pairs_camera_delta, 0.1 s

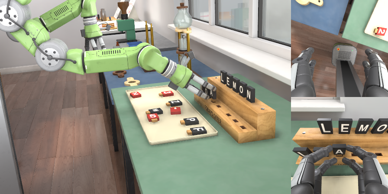R 218 -21 1271, 85 45 27, 17 26 -95, 31, tips 18 -24 147, 18 24 146, -18 14 144, -18 -14 144. L -217 -174 1622, 15 95 28, 45 19 -87, 126, tips 18 74 147, 18 -74 147, -18 -74 147, -18 74 147. Base. Camera 460, -8 -95 -31

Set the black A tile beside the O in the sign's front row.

R: position x=+0 y=+4 z=+2 grip=-15 thumb thumb_x=+0 thumb_y=+7 thumb_z=-2 index index_x=+0 index_y=-10 index_z=-3 middle middle_x=+0 middle_y=+0 middle_z=+0 ring ring_x=+0 ring_y=+0 ring_z=+0 | base forward=+0 left=+0 turn_left=+0.0
